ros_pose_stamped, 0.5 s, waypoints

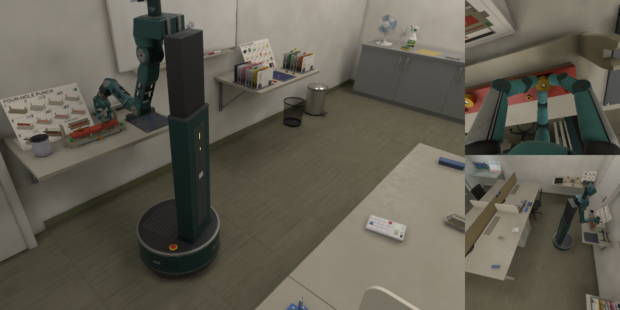R 514 -63 74, 0 0 -100, -91 -41 0, 20, tips 0 -17 151, 17 10 152, -15 9 151. Base. Camera -907 1329 950, 32 -79 -52, -92 -39 2
pose: {position: {x: 0.5139, y: -0.0630, z: 0.0737}, orientation: {x: 0.840, y: -0.542, z: 0.002, w: 0.001}}
gripper: {position: 0.0197}
thumb: {thumb_x: 0.0000, thumb_y: -0.0174, thumb_z: 0.1507}
index: {index_x: 0.0170, index_y: 0.0098, index_z: 0.1523}
middle: {middle_x: -0.0151, middle_y: 0.0087, middle_z: 0.1514}
base: {forward: 0.0000, left: 0.0000, turn_left: 0.000}

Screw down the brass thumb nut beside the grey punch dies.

pose: {position: {x: 0.5142, y: -0.0640, z: 0.0736}, orientation: {x: 0.830, y: -0.558, z: 0.001, w: 0.001}}
gripper: {position: 0.0051}
thumb: {thumb_x: 0.0000, thumb_y: 0.0034, thumb_z: 0.1398}
index: {index_x: -0.0139, index_y: -0.0077, index_z: 0.1303}
middle: {middle_x: 0.0130, middle_y: -0.0078, middle_z: 0.1309}
